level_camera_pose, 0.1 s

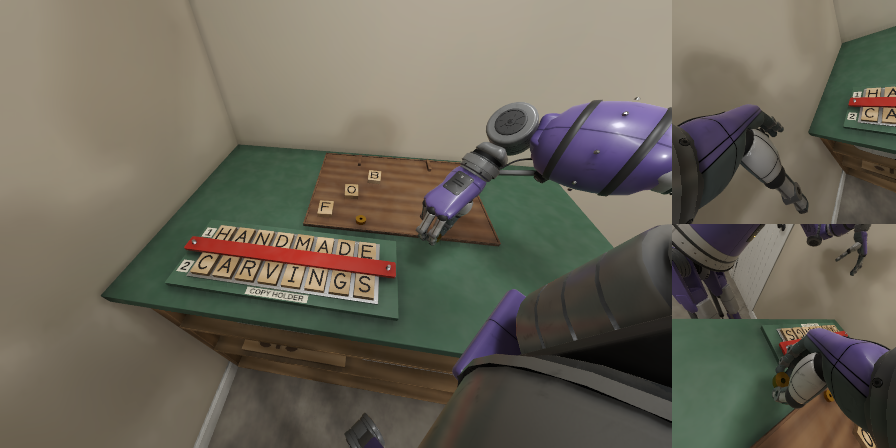R 212 364 308, -1 100 0, -87 -1 -49, 20, tips 15 29 124, 24 63 125, 6 64 125, -10 43 55. L -397 201 48, 0 100 0, 64 0 -76, 96, tips 15 12 123, 21 -106 124, 4 -106 125, -13 -107 122. Base. Head -40 47. Camera 448, 0 73 68, 100 0 0
R553591327499600500413499451020t500500500i500500500m500500500r500500500 L401550262500600500564500424096t500500500i500500500m500500500r500500500 B500500500 E500500

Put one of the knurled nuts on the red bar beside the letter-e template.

R550591325500600500431500428005t501515496i499492498m500494498
